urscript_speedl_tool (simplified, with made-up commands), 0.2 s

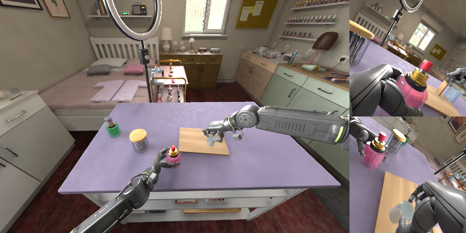R 179 434 373, 0 100 0, -82 0 58, 20, tips 14 17 91, 14 61 92, 5 38 53, -9 36 47, -18 35 43. L 1 472 302, 91 23 35, 33 10 -94, 56, tips 13 -5 104, 18 -73 105, 4 -73 105, -10 -73 102, -23 -71 92. Base. Camera 520, 0 62 78, 100 0 0

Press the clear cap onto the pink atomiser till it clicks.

right: speedl(in_tool([0.154, 0.119, -0.102, -0.03, 0.01, -0.01]), a=5)
right: rq_move(240)
right: set_thumb([0.000, 0.000, 0.000])
right: set_index([0.000, 0.000, 0.000])
right: set_middle([0.000, 0.000, 0.000])
right: set_ring([0.000, 0.000, 0.000])
right: set_little([0.000, 0.000, 0.000])
left: speedl(in_tool([0.000, 0.000, 0.000, 0.00, 0.00, 0.00]), a=5)
left: rq_move(125)
left: set_thumb([0.000, 0.000, 0.000])
left: set_index([0.000, 0.000, 0.000])
left: set_middle([0.000, 0.000, 0.000])
left: set_ring([0.000, 0.000, 0.000])
left: set_little([-0.006, 0.004, 0.003])
set_base([0.000, 0.000, 0.00])
